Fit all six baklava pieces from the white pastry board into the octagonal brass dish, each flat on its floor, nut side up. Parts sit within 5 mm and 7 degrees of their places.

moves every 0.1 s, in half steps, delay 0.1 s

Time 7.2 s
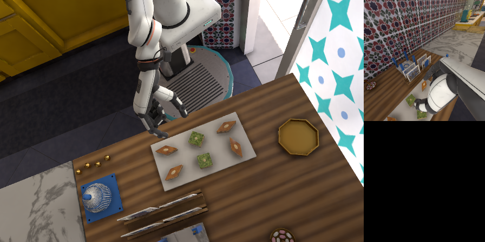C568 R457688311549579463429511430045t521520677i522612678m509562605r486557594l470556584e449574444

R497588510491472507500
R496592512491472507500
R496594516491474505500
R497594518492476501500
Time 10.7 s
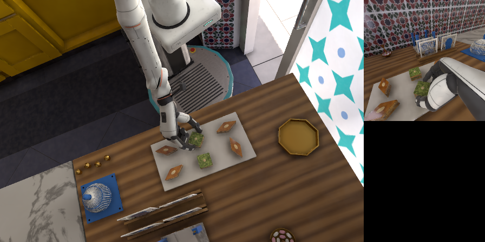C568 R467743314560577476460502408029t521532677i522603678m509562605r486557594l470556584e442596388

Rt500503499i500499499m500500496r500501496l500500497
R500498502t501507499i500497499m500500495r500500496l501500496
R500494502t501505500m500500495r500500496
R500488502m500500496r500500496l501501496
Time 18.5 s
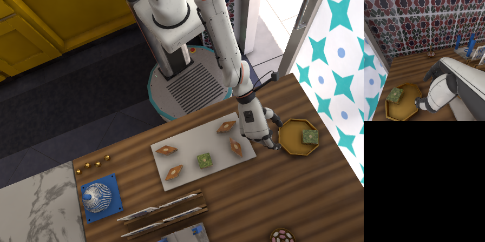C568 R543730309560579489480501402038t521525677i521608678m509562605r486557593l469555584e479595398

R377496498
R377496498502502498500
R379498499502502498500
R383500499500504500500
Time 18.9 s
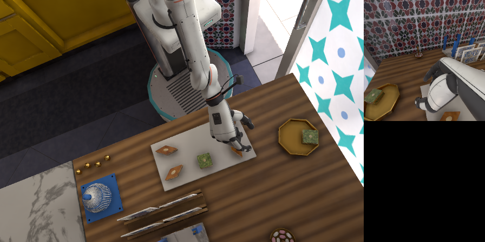C568 R516729308561578488478502403038t521525677i521608678m509562605r486557593l469555584e465591397

R379500499500504500500
R379498499500504500500
R377500498
R379502501500504500500
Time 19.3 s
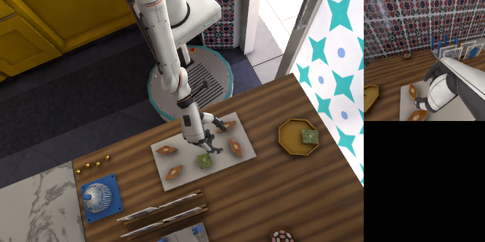C568 R487729308561578486475502403038t521525677i521608678m509562605r486557593l469555584e449589397

R383502499500504498500
R383502497
R379502497500502500500
R379504499500504500500
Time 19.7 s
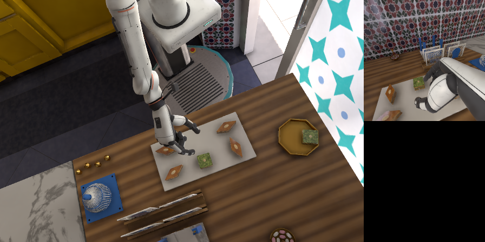C568 R464730307562577484473502404038t521525677i521608678m509562605r486557593l469555584e439590396

R379506499500506500500
R385508498
R408516497500504500500
R434520494
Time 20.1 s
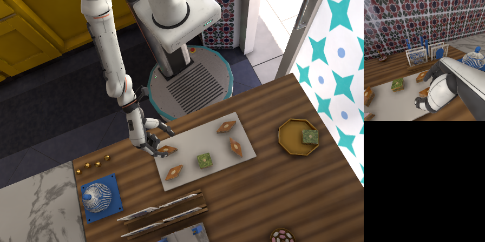C568 R435731306562576482470502405038t521525677i521608678m509562605r486557593l469555584e423595396

R468518495
R490512497
R500506498
hold
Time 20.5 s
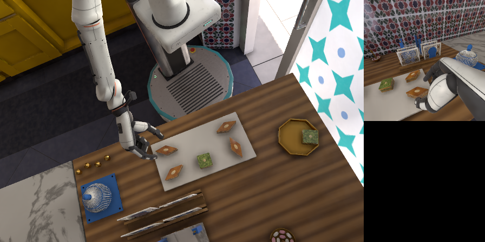C568 R429735305563576482470502405038t521525677i521608678m509562605r486557593l469555584e420598394

hold
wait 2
R502498502
R504498503
R506498503
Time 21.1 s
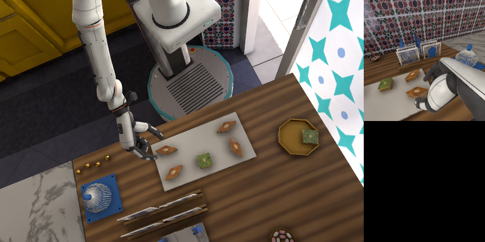C568 R429735305562576481469502405038t521525677i521608678m509562605r486557593l469555584e420598394

hold
hold
hold
R510512497500502500500
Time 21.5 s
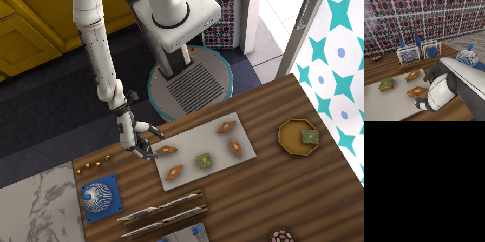C568 R429735305562576481469502405038t521525677i521608678m509562605r486557593l469555584e420598394

R521524495
R527528496500502502500
R525524496
R519520497
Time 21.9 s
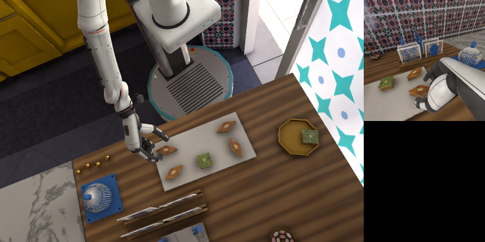C568 R434741304561577481468502405038t521525677i521608678m509562605r486557593l469555584e421600391

R511512495
R506506499
hold
hold
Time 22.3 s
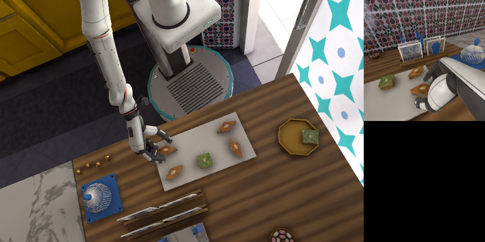C568 R436743303561577481468502405038t521525677i521608678m509562605r486557593l469555584e422602388

hold
Rt500507500i500495500
Rt500512500i500489500
Rt500513500i500489500
Rt500512500i500488500
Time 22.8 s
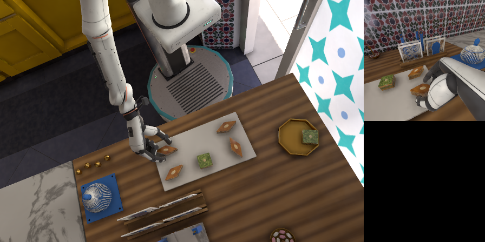C568 R436743303561577481468502405023t521536677i521599678m509562605r486557593l469555584e422602388

Rt500505500
Rt500502499i500497499m500500498r500501499l501500499
Rm500500496r500501496l501501497
Rt500506499i500496499m500500495r500500496l501501496
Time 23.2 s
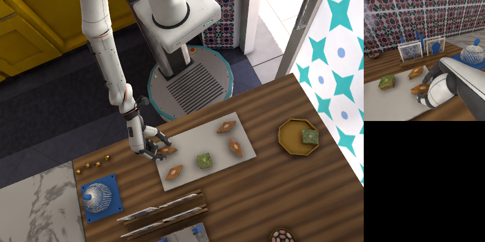C568 R436743303561577481468502405018t521539677i521595678m509562604r486557593l470555584e422602388

Rm500500495r500500496
R502494502r500501497l500500497
R502486502
R500478502
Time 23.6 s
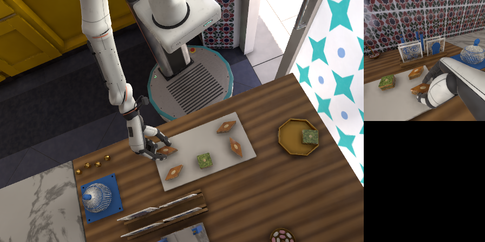C568 R436742303561577481468502405016t521541677i521595678m509562599r486558587l470556579e422601389

R500468502
R502458502
R502458502
R502470502
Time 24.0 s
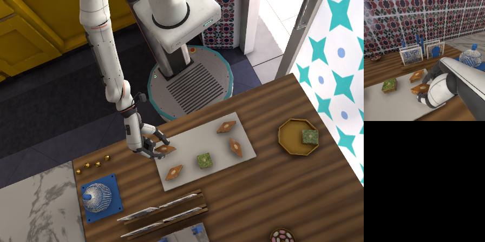C568 R436735303561577480468501405016t521541677i521595678m509562599r486558587l469556579e424598392

R500482502
R502492502
hold
hold
R500498500
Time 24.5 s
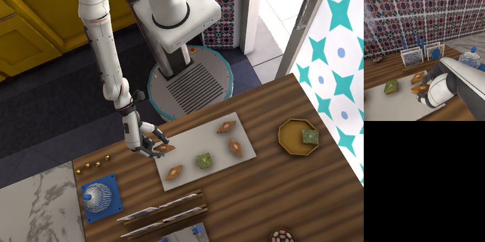C568 R436732303561577481468502405015t521542677i521594678m509562599r486558587l469556579e425595395

hold
hold
R500498502
hold
R500498500
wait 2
R522488503500496500500
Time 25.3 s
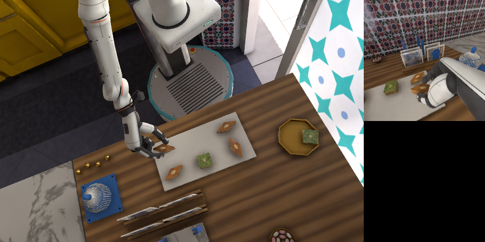C568 R436732303561577481468502405015t521542677i521594678m509562599r486558587l469556579e425595395

R546478505500490500500
R582478508500480500500
R606484509500474500500
R622490508500472500500
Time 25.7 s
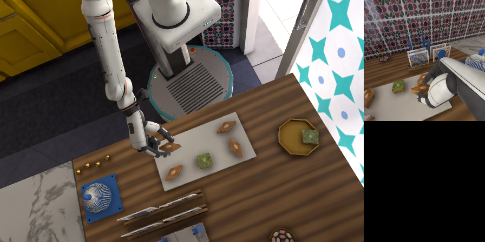C568 R445729304563577486475502403015t521542677i521594678m509562598r486558587l469556579e429593396

R622492508500472500500
R622494510500472500500
R620494509498472498500
R622494510498472498500
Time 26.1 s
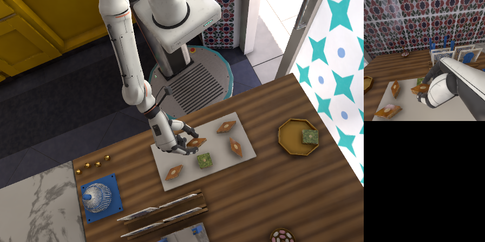C568 R475727306564577501499502400015t521542677i521594678m509562598r486558587l469556579e441593393

R622496510500472498500
R620496509500472500500
R622496508498472500500
R622496508498472498500
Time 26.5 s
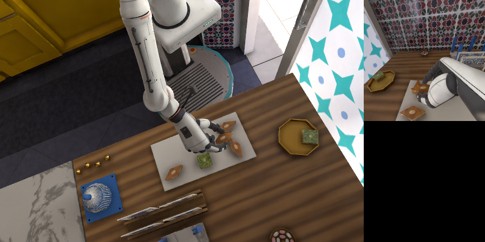C568 R498727308562577513518502402015t521542677i521594678m509562598r486558587l469556579e449594391

R618498509500472498500
R620498509500472498500
R622498510498474498500
R622500510498474500500
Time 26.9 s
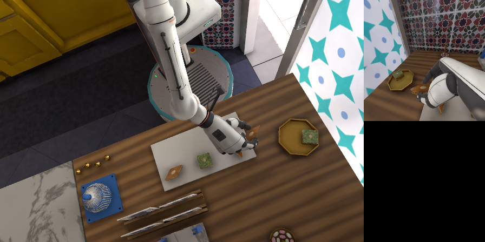C568 R525727311558577527539503408015t521542677i521594678m509562598r486558587l469556579e460599386

R616504509498474500500
R598510506498478498500
R570516506498486498500
R538514503498492498500
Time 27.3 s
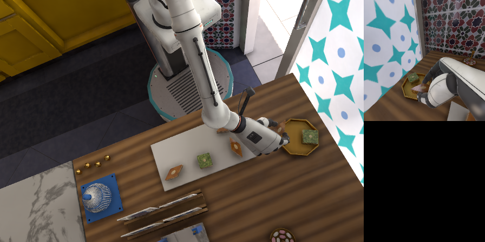C568 R550729313551577537556502417015t521542677i521594678m509562598r486558587l469556579e472606382

R514510500
R502504498
hold
hold
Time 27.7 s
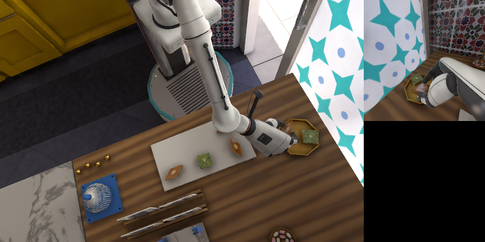C568 R555732313550577539559502420015t521542677i521594678m509562598r486558587l469556579e475610380

hold
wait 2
R498498502t501502499i500496499m500500499r500500499
hold
R498498502
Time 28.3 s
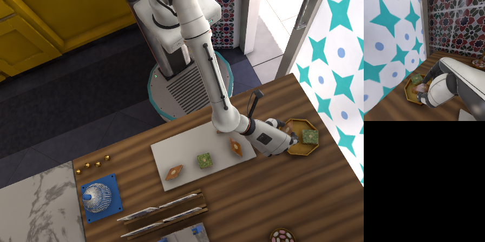C568 R555732313551577539559501419015t521542677i521594678m509562598r486558587l469556579e475610380

hold
hold
R503500508500502502500
R506504513497504504500
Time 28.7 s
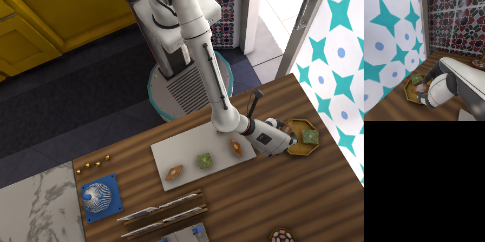C568 R555732313551577538559502419015t522541676i521593678m509562598r486558587l469556579e474610380

R510510518497504504500
R510514518497504506500
R506522513497504506500
R503522507
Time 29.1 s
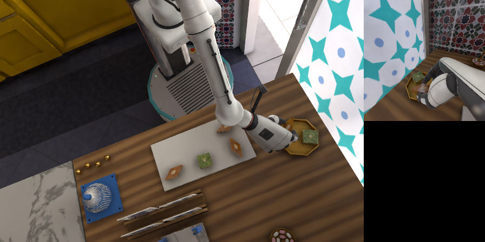C568 R557735316549580535556502417015t522541676i521593678m509562598r486558587l469556579e476608382

R501524504
R500522502
R498520502
R498520502
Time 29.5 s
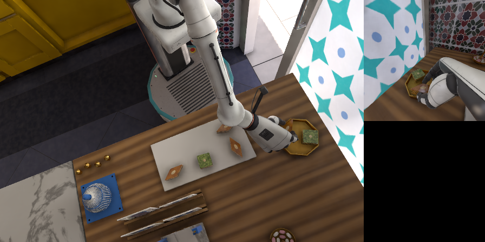C568 R557741317548580535556503417015t522541676i521593678m509562598r486558587l469556579e478611381

R500512500
hold
R498500502
hold
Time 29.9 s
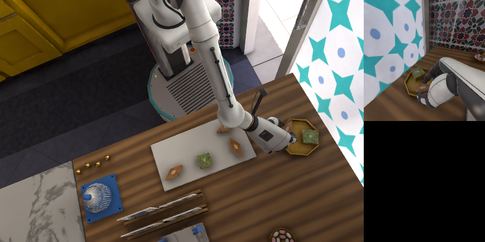C568 R557743317548580535556502417015t522541676i521593678m509562598r486558587l469556579e479613380

hold
R498500500501502496500
R498500500503502492500
R496502499505502491500
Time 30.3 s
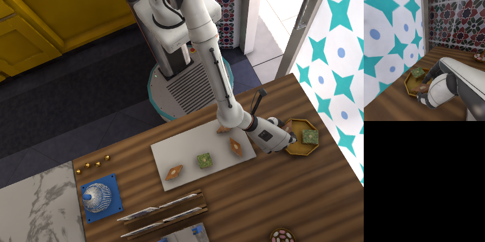C568 R557743317550579535555502417015t522541676i521593678m509562598r486558587l469556579e479613379

R496502499505500493500
R498500502503500494500
hold
hold
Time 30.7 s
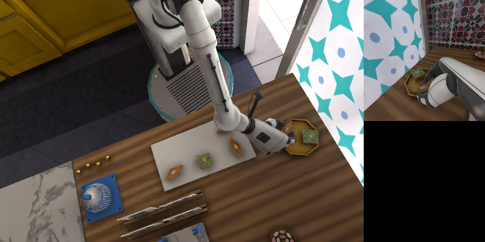C568 R557744317554575537555501417015t522541676i521593678m509562598r486558587l469556579e478615377

hold
R500500502
R500502502502502500500
R500504502
hold
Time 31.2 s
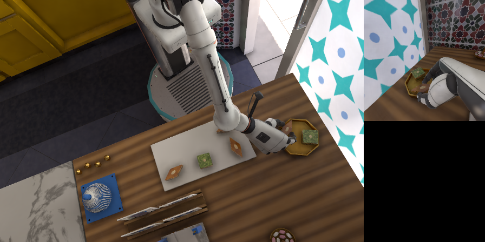C568 R557744317554575537555502416015t522542676i521593678m509562598r486558587l469556579e478616377

R498500502
hold
hold
hold
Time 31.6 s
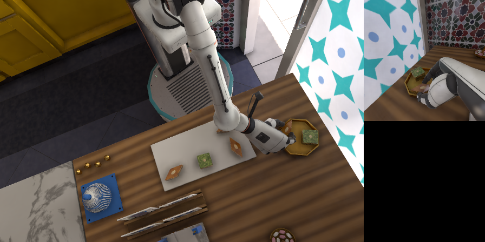C568 R557745317554575537555502416015t522542676i521593678m509562598r486558587l469556579e478616377

R496498501t500501500i500498500
R494498501t500499500i500500501
Ri500501500
Rt500498500i500502499
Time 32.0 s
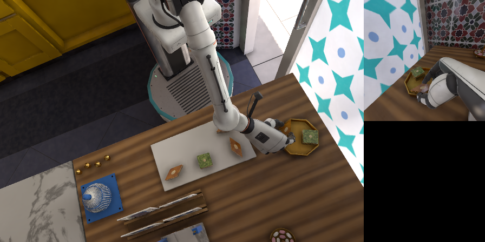C568 R557745317554575537555502416016t521540676i521594678m509562597r486558587l469556579e478616377

Rt500498500i500502499
Rt500497500i500503500
Rt501491500i500508500m500500503r500500503l500500502
Rt500491500m500499504
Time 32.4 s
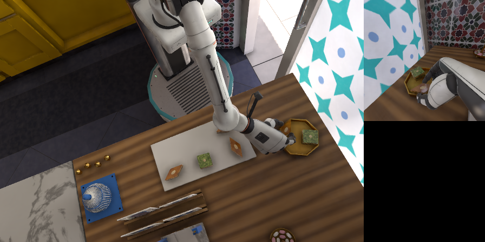C568 R557745317554575537555502416020t521538676i521597678m509562598r486558587l469556579e478616377

Rt500493500i500505500m500499505r500498504l501499504
Rm500500503r500500503l501499503
R498494502m499501504r500500503
R498478502r500500503l500500502
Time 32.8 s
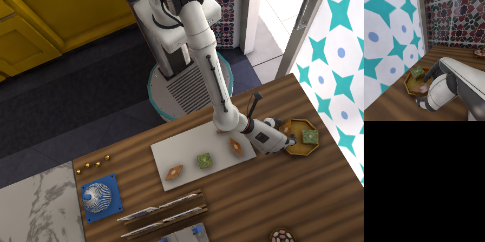C568 R557744317554575537555502416032t521529676i522604678m509561604r486557592l470555583e477616377

R492460501500498500500
R468446499498494502500
R441442500498492502500
R415452500500490500500
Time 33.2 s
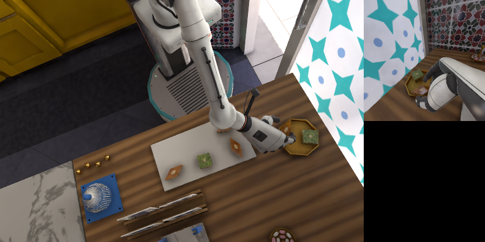C568 R552736317553576538556501417032t521529676i522604678m508562605r486557594l470555584e475611380

R395468497502486500500
R385484498502484502500
R385492498500484502500
R385496498500484500500
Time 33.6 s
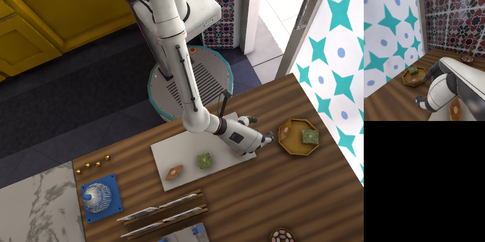C568 R526729316549577542565501424032t521529676i522604678m508562605r486557594l470555584e460605380

R383498499502484500500
R381504501502482502500
R390512504502482502500
R416520510502486502500
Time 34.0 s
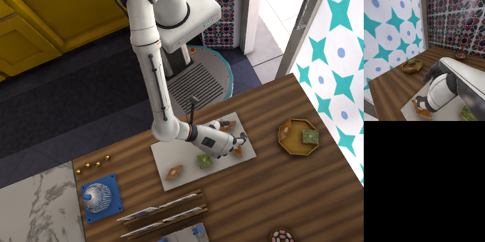C568 R504730316544577546572501431032t521529676i522604678m508562605r486557594l470555584e451607378

R447526517500492502500
R480522515500494502500
R496514512
R503506507
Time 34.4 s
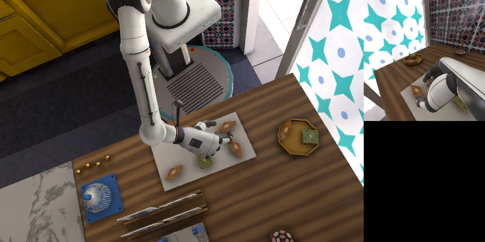C568 R495735319541577549576501435032t521529676i522604678m508562605r486557594l470555584e445610375

hold
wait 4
R502498502
hold
hold
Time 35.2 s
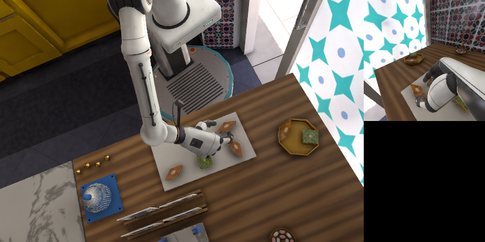C568 R495735319541577549576502435032t521529676i522604678m508562605r486557594l470555584e445611375

hold
R509510509500502500500
R518522517500504498500
R519528519
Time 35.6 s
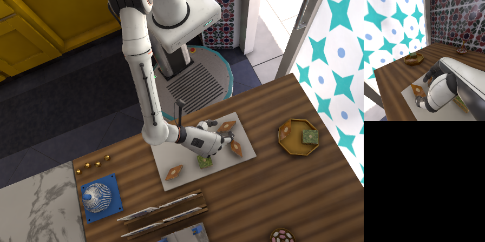C568 R497738320542577549575501434032t521529676i522604678m508562605r486557594l470555584e446611375

R516524518500502500500
R512518514
R508512511
R503506507
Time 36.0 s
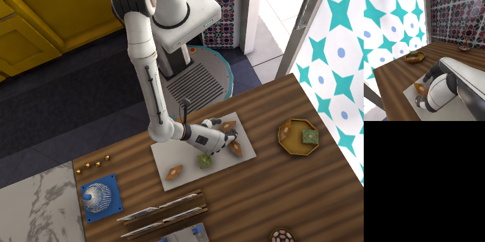C568 R500742323542577549574502433032t521529676i522604678m508562605r486557594l470555584e447612374

hold
R500498502
hold
Rt500502500i500498500
Rt500508500i500493500
Rt500511500i500489500
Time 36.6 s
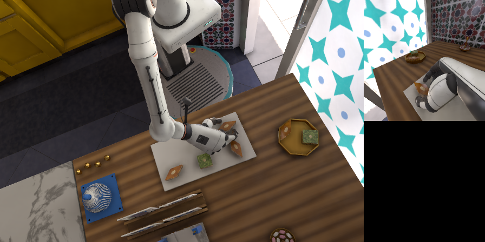C568 R500743323542577549574502433032t521530676i522604678m508562605r486557594l470555584e448613374

Rt500511500i500489500
Rt500505500
Rt500501499i500498499m500500498r499500498l501500499
Rm500500496r500500496l501501497
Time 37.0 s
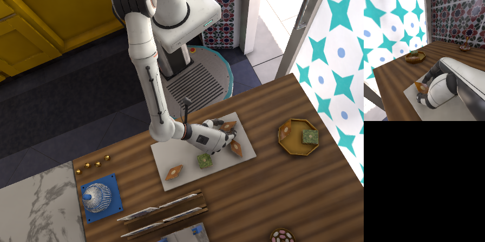C568 R500743323542577549574502433017t521539677i522595678m508562605r486557594l470555584e448613374

R500496502t500504499i500496499m500500495r500500496l501500496
R500492502m500500496r500501496l500501497
R500482502m500500497r500501497l500501497
R500472502m500500498r500501497
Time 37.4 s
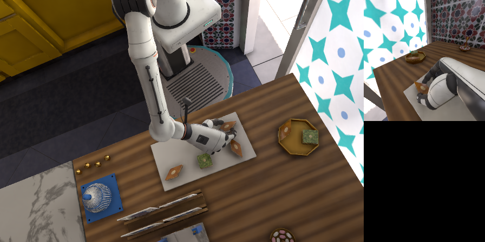C568 R500742323542577549574502433017t521539676i522594678m509562600r486557590l470556581e448612374

R500462502m500500498
R500458502
R500464502
R500474502
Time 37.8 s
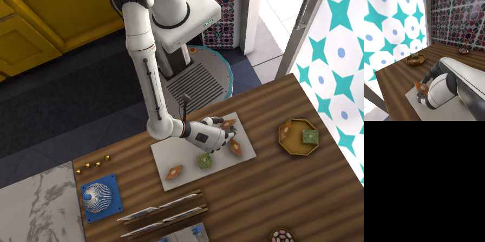C568 R500734323542577548574501433017t521540676i522594678m509562598r486558587l470557579e448607378

R500486502
hold
R500498502
hold
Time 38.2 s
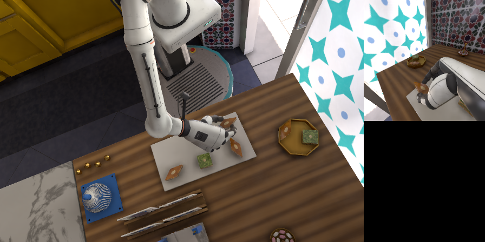C568 R500732323542577548574502433016t521540676i522594678m509562598r486558587l470557579e448606379

R502496502
R517486496
R538478487500504500500
R572478476500508500500
